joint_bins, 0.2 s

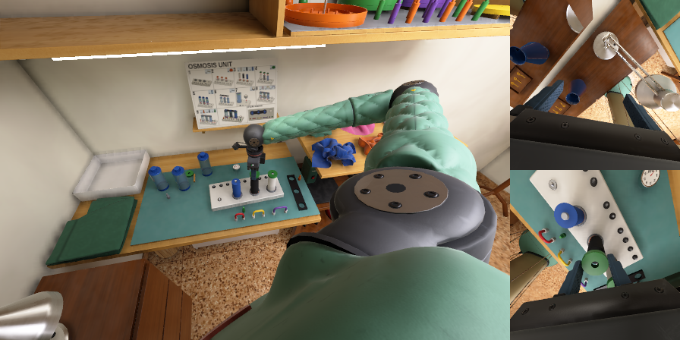R joints 62 79 -87 121 -108 72 5, 555 -459 187, -1 1 -100, 64 -77 -1, 45. L joints 26 105 -20 134 104 -85 37, 471 495 513, 0 0 -100, 0 -100 0, 110. Torso joints 916. Base. Head -43 46. Camera 118 -54 835, 50 -47 -73, -68 -73 0

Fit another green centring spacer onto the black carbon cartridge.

127 128 128 128 127 127 128 91 128 128 128 128 128 128 128 255 128 128 128 128 128 128
